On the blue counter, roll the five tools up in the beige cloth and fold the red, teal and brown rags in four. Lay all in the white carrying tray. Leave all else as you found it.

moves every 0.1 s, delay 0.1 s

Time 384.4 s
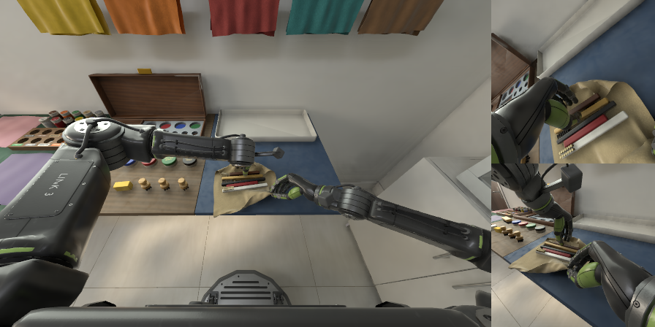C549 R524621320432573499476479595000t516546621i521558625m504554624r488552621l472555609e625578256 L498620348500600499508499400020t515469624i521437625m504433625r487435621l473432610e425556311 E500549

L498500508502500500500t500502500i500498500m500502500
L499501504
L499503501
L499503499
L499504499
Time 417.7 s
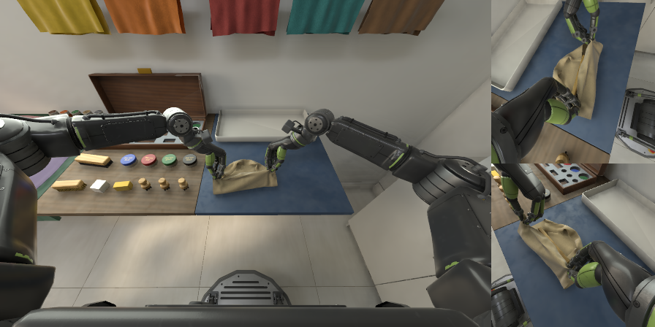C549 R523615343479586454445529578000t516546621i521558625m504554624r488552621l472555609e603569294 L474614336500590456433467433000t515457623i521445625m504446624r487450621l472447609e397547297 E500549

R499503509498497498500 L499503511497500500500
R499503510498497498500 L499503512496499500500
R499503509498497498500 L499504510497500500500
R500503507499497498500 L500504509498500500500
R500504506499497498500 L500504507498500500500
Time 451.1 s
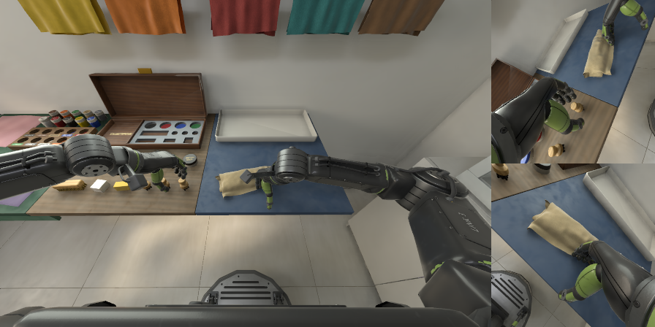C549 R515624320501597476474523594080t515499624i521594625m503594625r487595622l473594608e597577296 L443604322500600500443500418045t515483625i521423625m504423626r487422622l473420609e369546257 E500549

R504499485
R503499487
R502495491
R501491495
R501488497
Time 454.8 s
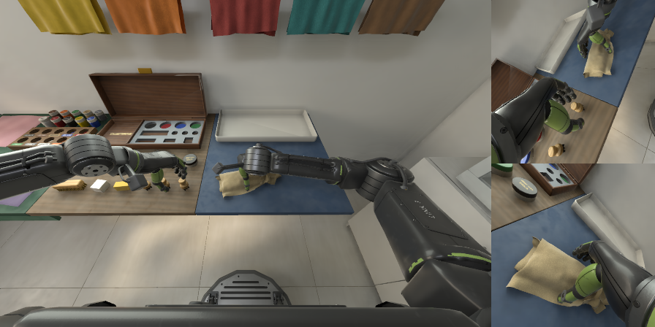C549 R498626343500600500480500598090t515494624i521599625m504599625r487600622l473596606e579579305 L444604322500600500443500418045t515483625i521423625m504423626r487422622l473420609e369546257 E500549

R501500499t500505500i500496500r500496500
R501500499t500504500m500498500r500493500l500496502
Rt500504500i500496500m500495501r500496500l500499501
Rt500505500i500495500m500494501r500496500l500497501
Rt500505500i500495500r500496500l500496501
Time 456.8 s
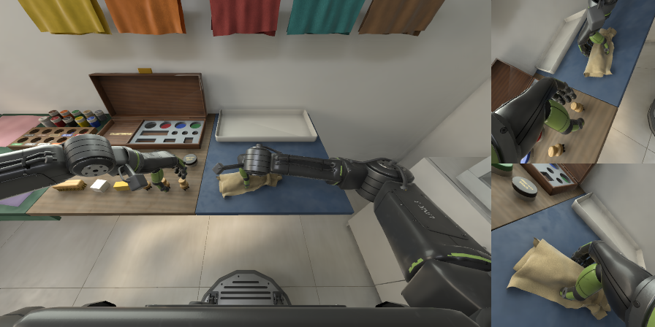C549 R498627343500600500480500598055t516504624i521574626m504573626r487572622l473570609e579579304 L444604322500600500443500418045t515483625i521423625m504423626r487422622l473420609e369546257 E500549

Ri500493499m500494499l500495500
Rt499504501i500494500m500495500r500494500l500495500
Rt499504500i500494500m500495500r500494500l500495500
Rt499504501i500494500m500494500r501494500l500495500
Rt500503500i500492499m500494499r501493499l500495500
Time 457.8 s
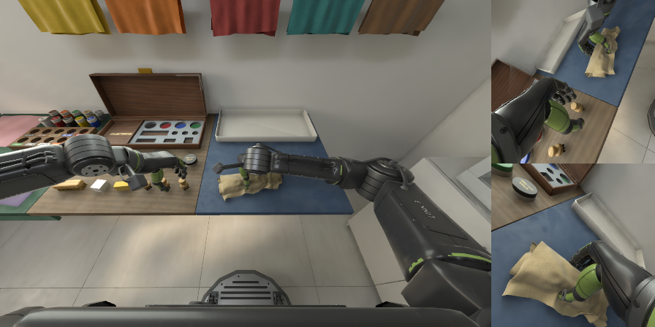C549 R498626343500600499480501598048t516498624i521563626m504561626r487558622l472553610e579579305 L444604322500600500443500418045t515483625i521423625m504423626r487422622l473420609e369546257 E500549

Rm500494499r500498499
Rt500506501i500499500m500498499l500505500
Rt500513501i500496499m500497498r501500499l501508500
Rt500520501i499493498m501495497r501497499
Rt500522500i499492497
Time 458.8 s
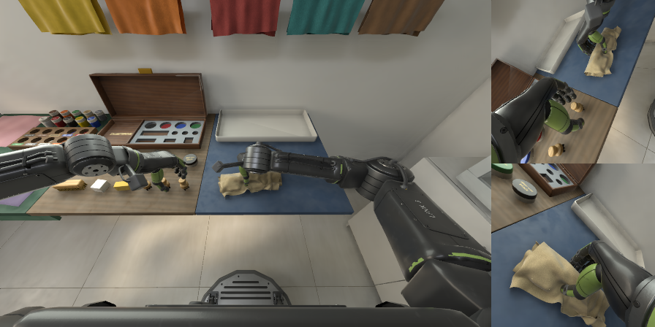C549 R498625343500600499480501598032t515510625i521558625m504556626r488554621l473556609e579578305 L444604322500600500443500418045t515483625i521423625m504423626r487422622l473420609e369546258 E500549

Rt501521497i499485496m501487496l500496500
Rt501523497m500488496r500499500
Rt501524497i500486496
Rt500525497
Rt501524497i499488496
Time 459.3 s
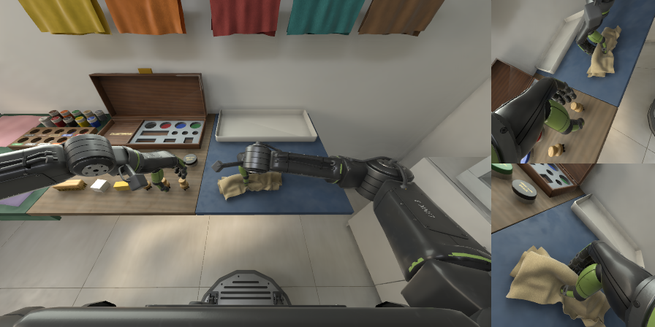C549 R498625344500600499480500598025t516511624i521551625m503549626r488552621l472549609e579578305 L444604322500600500443500418045t515483625i521423625m504423626r487422622l473420609e369546258 E500549

Rt501522497i498487495r500499500
Rt501520497
Rt501518497
Rt501520496
Rr500499500
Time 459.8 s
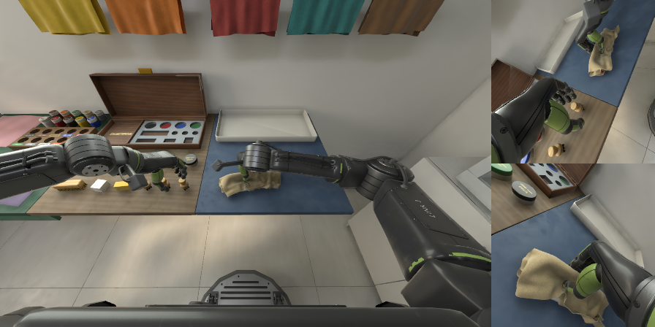C549 R498624344500600499480501598014t515519624i523549625m503547625r488551621l472549609e579578305 L444604322500600500443500418045t515483625i521423625m504423626r487422622l473420609e369546258 E500549

hold
Rt501521496
hold
Rr500499500
hold
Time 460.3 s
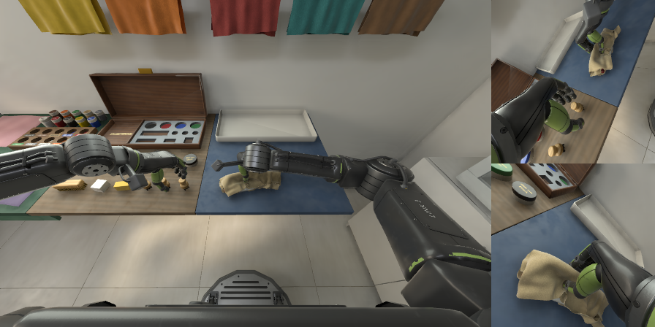C549 R498624344500600499480501598014t515519624i523549625m503547625r488550621l472549609e579578305 L444604322500600500443500418045t515483625i521423625m504423626r487422622l473420609e369546258 E500549

hold
hold
Rr500499500
hold
Rt502521496
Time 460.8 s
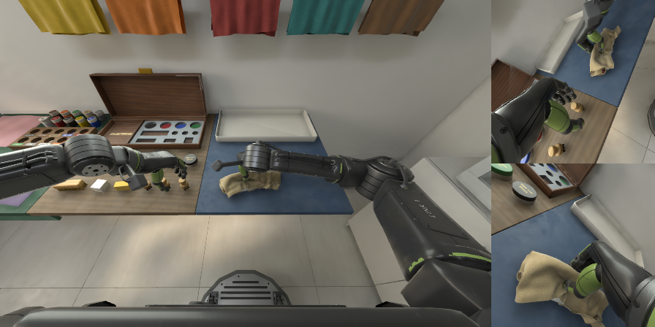C549 R498624344500600499480501598013t515520624i523548625m503547625r488549621l472549609e579578305 L444604323500600500443500418045t515483625i521423625m504423626r487422622l473420609e369546258 E500549

hold
Rr500499500
hold
hold
hold
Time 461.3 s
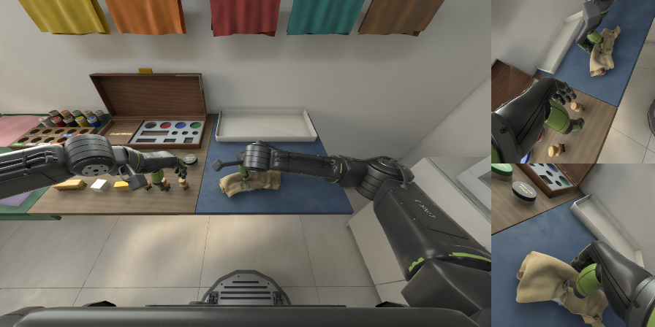C549 R498624344500600499480501598013t515520624i523548625m503547625r488548621l472549609e579578305 L444604322500600500443500418045t515483625i521423625m504423626r487422622l473420609e369546258 E500549

Rr500499499
hold
hold
hold
hold
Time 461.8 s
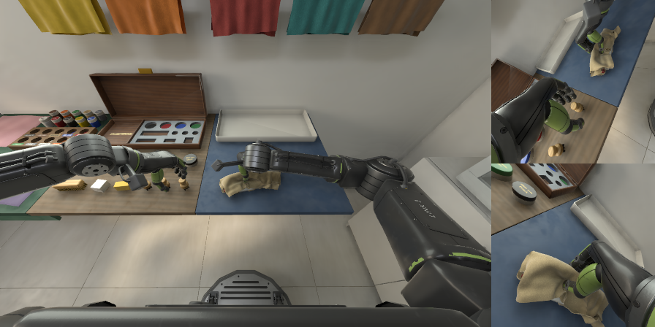C549 R498624344500600499480501598013t515520624i523548625m503547625r488548620l472549609e579578305 L444604322500600500443500418045t515483625i521423625m504423626r487422622l473420609e369546258 E500549

hold
R502507498t502519497i497492497m501498498r500503501l499503500
R502505498t501510499i499504501m499510501r500509501l498510501
R501503498t501500500i501520501m499521501r499525502l498522501
R501502499t501511500i500512500m500511501r500508500l500512500
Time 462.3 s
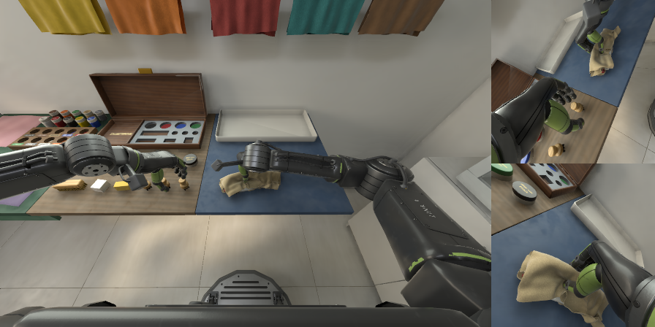C549 R498624344500600499480501598014t514521624i522550626m504549625r488551621l471553610e579578305 L444604322500600500443500418045t515483625i521423625m504423626r487422622l473420609e369546258 E500549

R501500499t500498500i499518498m501516499r500513500l502512499
Rt501485500i498520499m501517499r500520499l501518500
R502499499t501480499i499521499l499520500
R502498498t501481499i500513500m500514500r500512500l501513499
R501497497t500487499r500504500l502505499
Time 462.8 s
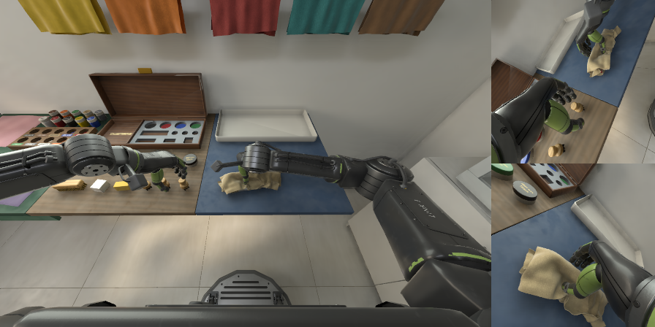C549 R498624343501600499480501598051t515512624i521580625m504577625r487582622l471582611e579578305 L444604322500600500443500418045t515483625i521423625m504423626r487422622l473420609e369546257 E500549

R501496497t500491499i500503500m500507500r500504500l502504499
R501493497t500496500
R502489498t500504501r500502500
R502486498t499507501
R502484498
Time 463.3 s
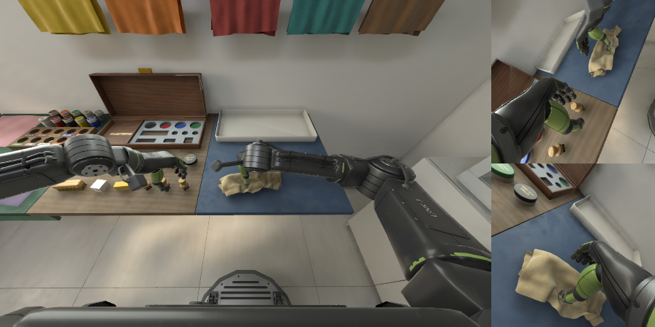C549 R498622342500600500480500598072t515500624i521587625m504587625r487588622l473590609e579577305 L444604322500600500443500418045t515483625i521423625m504423626r487422622l473420609e369546257 E500549

R504483497500498500500t500503500
R508483497500496500500
R513484497500495500500
R515484497500494500500e519488496
R514486497500494500500
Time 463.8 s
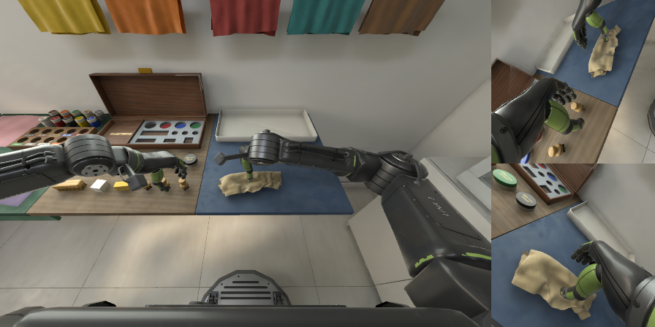C549 R501613341500600500475500597066t515506624i521587625m504587625r487588622l473590609e583573305 L444604322500600500443500418045t515483625i521423625m504423626r487422622l473420609e369546257 E500549

R511490497500495500500
R507494498
hold
hold
hold
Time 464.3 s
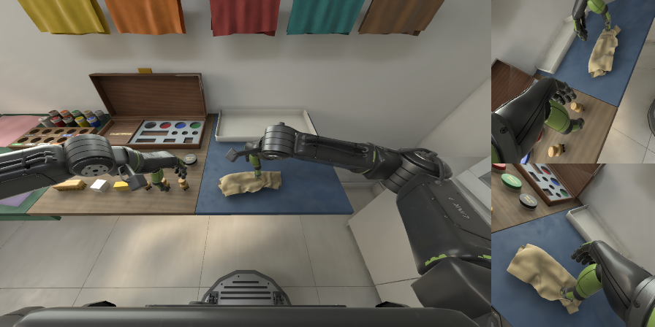C549 R506609340500600500469500595066t515506624i521587625m504587625r487588622l473590609e589569303 L444604322500600500443500418045t515483625i521423625m504423626r487422622l473420609e369546257 E500549

hold
hold
R501499500
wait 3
R506500498t500513500i500487500m500488500r500488500l500488500 L507501497502500499500t500498500i500501500m500501500r500502500l500502500
R510500497 L514504496504501498500
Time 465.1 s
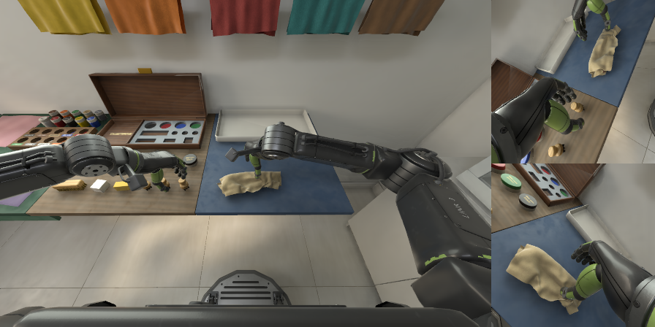C549 R506609340500600500469500595065t515506624i521586625m504587625r487588622l473589609e589570303 L444604322500600501443501418045t515483625i521423625m504423626r487423622l473420609e369546257 E500549

R513501496499501500500t500512500i500488500m500488500r500488500l500490499 L519505495506501498500
R514501496t500510500i500489500m500488500r500488500l500490500 L521506494508501497500i500501500
R517501496499501500500t500509500i500496500m500494500r500494500l500495500 L523508493508501496500
R517501495499502501500t500502500i500495500m500494500r500494500l500495500 L525509493509502496500
R518502495t500503500l500497500 L526508493509502496500
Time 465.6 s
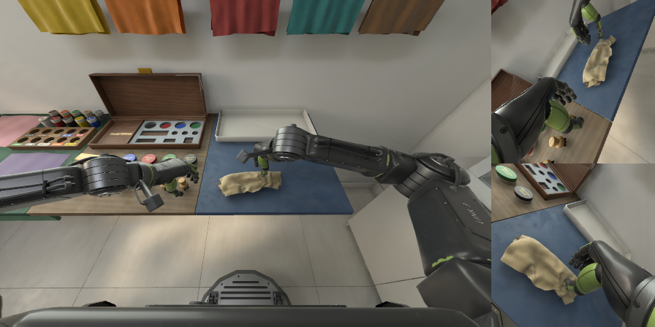C549 R513610339500600499470501596029t515525624i521569625m504569626r487569622l473572609e595570300 L455608320506599513442514420042t515482625i521425625m504424626r487424622l473422609e370548261 E500549

R518502495499502500500 L526508493509501496500
R516502495t501508498i500496499m500497499 L524508495509501496500e508512517
R514502496499502500500t500502500i500498500m500499500 L521507496509501496500
R512503496i500501500m500501500 L520506497509500496500
R509503497499502500500 L519506499509499496500
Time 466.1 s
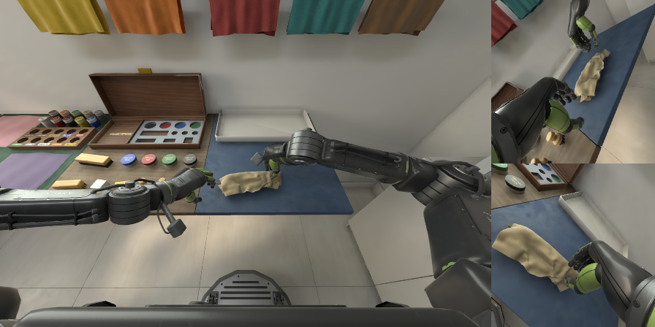C549 R522611337500600497474503596021t516529624i521564625m504565625r487567622l473569609e602570295 L467613318513595529442531425042t515482625i521425625m504424626r487424622l473422609e374555269 E500549

R507503498 L519506501509498496500
R506504498500502499500 L519507502509498496500
R505506498500503499500 L519506503510497496500
R504507498499503500500e501500499 L518506502510497496500e516524515
R503507498499503500500 L517505502508497496500
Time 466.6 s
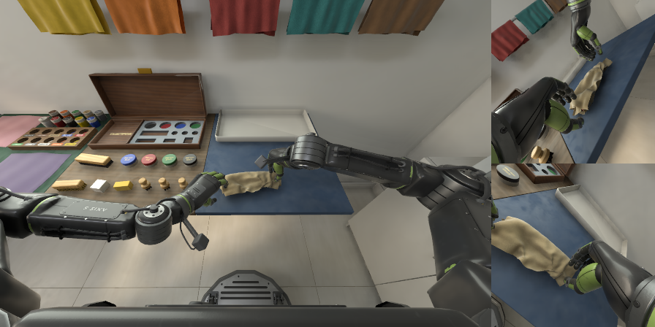C549 R525614336500600496478504597024t515528624i521566625m504567625r487567622l473569609e604571293 L478616320518587546448548429042t515482625i521425625m504424626r487424622l473422609e380567278 E500549

R503506499499503500500 L515505502507497496500
R502505499 L511505501505498497500
R502504499500501500500 L508505500504499498500
L505504500
L503504500
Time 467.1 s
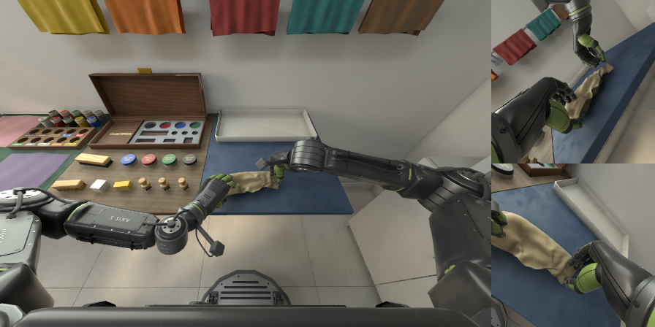C549 R526618336500600495481505598024t515528624i521566625m504567625r487567622l473569609e604572292 L484619322521581555454558433042t515482625i521425625m504424626r487424622l473422609e387577282 E500549

L501504500
L501503499
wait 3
L500499499
hold
R499499498
hold
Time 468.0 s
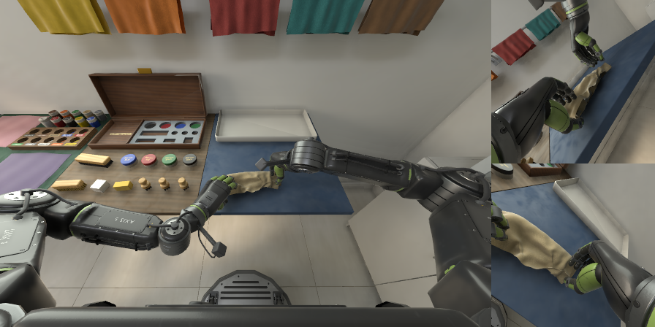C549 R526618336500600495481505598024t515528624i521566625m504567625r487567622l473569609e604572292 L485621322521581555454558433042t515482625i521425625m504424626r487424622l473422609e388579283 E500549

hold
hold
R500502499 L504500500
R500505499 L507500500
R501507498 L508500501
R501507498 L507500502
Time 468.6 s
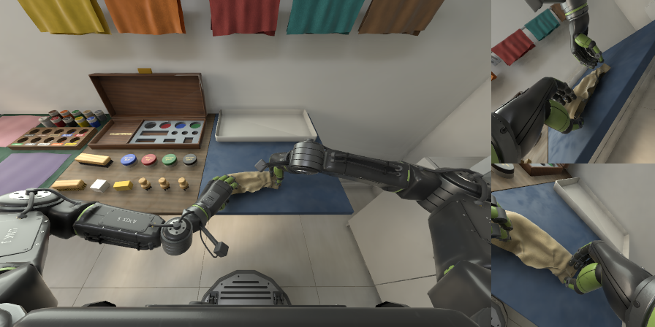C549 R526619335500600495481505598024t515528624i521566625m504567625r487567622l473569609e604573292 L486621322521581555454558433042t515482625i521425625m504424626r487424622l473422609e389580284 E500549

R501506498 L504500503e505498506
R500505499 L501499504
R500504500 L500499506
R500503499 L500499507
R500502499 L501499507
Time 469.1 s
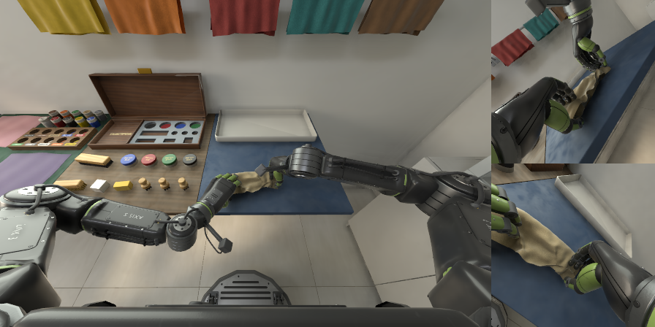C549 R526623335500600495481505598024t515528624i521566625m504567625r487567622l473569609e604575291 L488622325521581555454558433042t515482625i521425625m504424626r487424622l473422609e391579286 E500549

R500501499 L501499505
L500499502
hold
hold
hold
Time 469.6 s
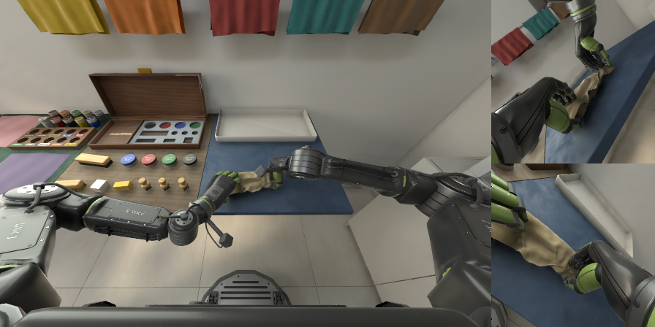C549 R526623335500600495481505598024t515528624i521566625m504567625r487567622l473569609e604575291 L488622327521581555454558433042t515482625i521425625m504424626r487424622l473422609e392579286 E500549

hold
Rt500503500i500497500m500496500r500496500l500497500 L500498499t500496500i500504500m500504500r500504500l500503500
R500499500t500503499i500499500m500499499r500495500l500495500 L499498498t500496499i500502499m500502499r500505500l500505500
Rt500509498i500496499m500497499r500495500l500495500 L498498498t500490498i500505499m500503499r500506500l500506500
R500498501t500504500i500496500m500495500r500495500l500495500 L498498498t500497500i500502500r500505500l500505500
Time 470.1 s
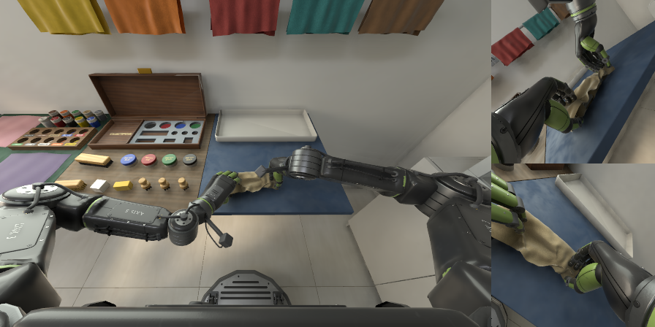C549 R526623335500600495481505598020t515530624i521565625m504564625r487563622l473566609e604575291 L488621327521581555454558433037t515479624i521427625m504427625r487428622l473425609e391579286 E500549

Rt500501501m500496501 L499497498t500492499i500505500m500503500
Rt500500501i500497500m500496500 L499497498t501486497i500508499m500505499r500502500l500503500
R500499500t500501500i500499500m500499500r500497500l500497500 L499497498t501483495i500510498m500506499r500502500l500503500
R500499501t501510497i500496499m500497499r500497500l500496500 L498497498t501486496i500508498m500506499r500504500l500504500
Rt501517494i500492497m500495498r500497499 L498497498t500491498r500504500l500504500
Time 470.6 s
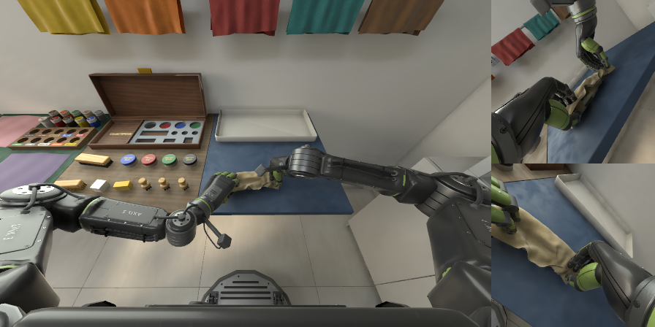C549 R526623336500600495481505598011t515534624i521560625m504559625r487558622l472560609e604575291 L487621327521581555454558433018t516466622i521434624m504432624r487433622l472431609e391578286 E500549

Rt499502501i500497501m500495500r500494499l500495500 L499498497t500489497i500509498m500504500r500504500
Rt499496503r500494500l500495500 L499499498i500509498m500503500l500503500
R500499500t499496503i500499501m500497501l500495500 L499499498t500489496i500509498m500504500r500503500l500503500
Rt500502501i500495500m500496500r500495500l500494500 L498499498t500493497i500506499m500504499r500503500l500503500
Rt500505500i500494500m500495500 L498499498t499502501i500501501m500502500r500503500l500503500
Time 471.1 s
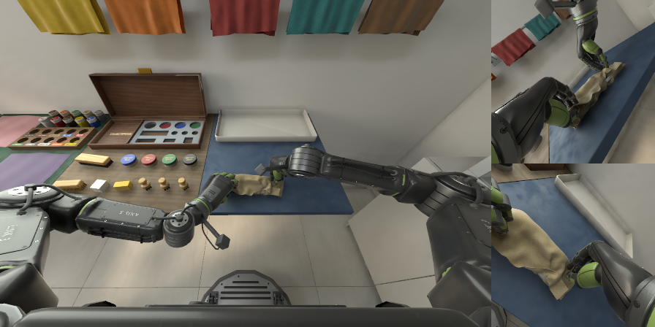C549 R526623336500600495481505598001t515539624i521556626m504554625r487551622l472553609e604575291 L486620326521581555454558433000t517456620i521442623m504438624r487438622l472437609e390578285 E500549

Rt500506500i500494500m500495500 L499499498t499506503i500499501m500500501
Rt500506499i500493498m500495500 L499499498r500502500l500502500
Rt501506498i500494498m500498499 Lt500502501i500501500m500501500r500502500l500502500
Rt502515495i499491497m501496498 Lr500502500
Rt503523491i498489495m501495497 Lt500499500
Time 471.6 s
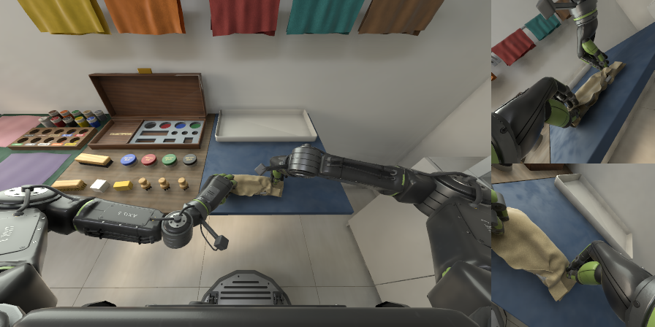C549 R526623336500600495481505598000t514541626i521549625m504548626r487547622l472549609e604575291 L486620325521581555454558433005t516460622i521442624m504439625r487442622l472441609e389578284 E500549

Rt503524491i498488495m501494497 Lm500501500r500501500l500501500
Lm500501500
Lt500499500r500501500
Li500501500m500501500l500501500
hold
Lt500499500m500501500r500501500
Li500501500m500502500
hold
Lt500499500i500501500r500501500l500501500
